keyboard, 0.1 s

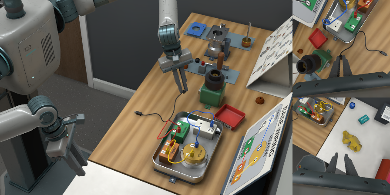R -207 1033 775, 31 95 -2, -8 1 -100, 27. L 149 1140 1259, 26 96 -12, -93 22 -28, 11. Base. Camera 1245, 0 69 73, 100 0 0

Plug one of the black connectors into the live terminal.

L> d5 f1 s15 k4 q2 l1 x11
